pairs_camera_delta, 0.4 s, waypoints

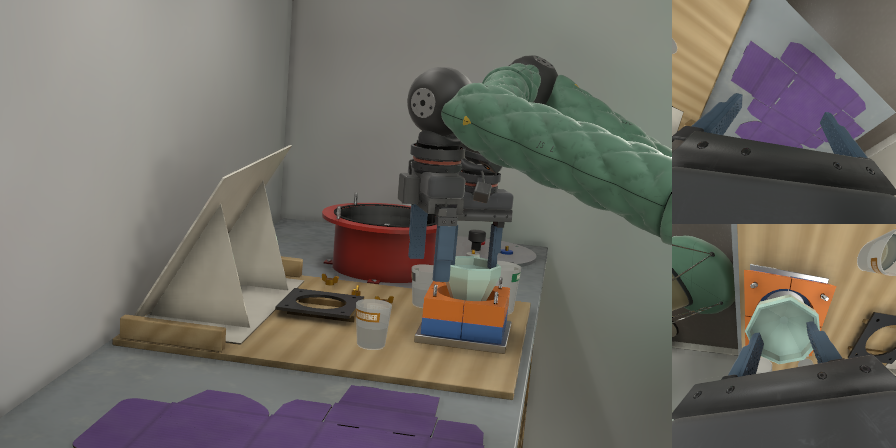R 227 62 1875, -7 98 21, -98 -3 -18, 61. L 122 48 1468, -6 98 21, 19 21 -96, 110. Base. Camera 576, 7 -98 -21

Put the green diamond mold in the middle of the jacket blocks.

R: position x=-2 y=+19 z=+6 rotation rx=-0.4 ry=+0.0 rz=+0.1 grip=+3 | L: position x=+0 y=+0 z=+0
